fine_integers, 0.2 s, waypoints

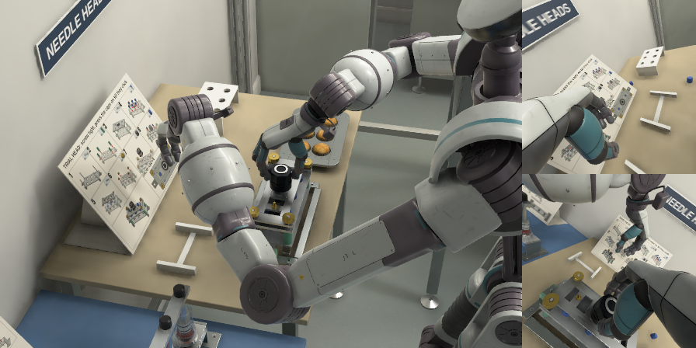R 504 -103 174, 2 0 -100, 98 19 2, 47, tips 22 22 154, 34 90 155, 9 90 155. L 748 -43 193, 0 0 -100, -82 58 0, 38, tips 21 -29 153, 34 -87 154, 9 -87 154. Base. Camera 92 1259 1349, 25 -73 -64, -95 -30 -3
50396,-10305,17403,19896,24139,174,4734,2167,2245,15353,3391,8990,15490,871,9048,15513,74842,-4306,19287,-14463,27870,56,3823,2131,-2867,15307,3388,-8737,15428,934,-8722,15412,0,0,0

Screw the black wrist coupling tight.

50396,-10305,17803,13474,28205,146,5066,2175,2089,15357,3411,9172,15506,865,9228,15524,74793,-4235,19271,-14461,27864,57,3889,2121,-2881,15307,3320,-8782,15431,937,-8713,15414,-63,50,1
